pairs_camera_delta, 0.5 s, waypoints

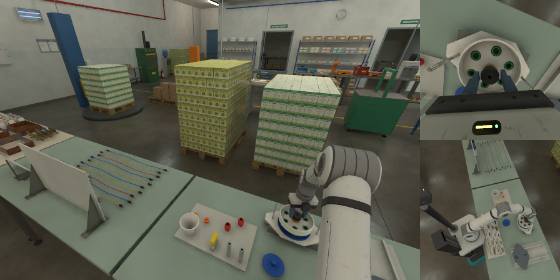R 412 355 837, 0 88 48, 100 2 -5, 48. Base. Camera 838, 0 -88 -48

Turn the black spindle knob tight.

position x=+0 y=+0 z=+0 rotation rx=+0.0 ry=-54.0 rz=-29.4 | base forward=+0 left=+0 turn_left=+0.0
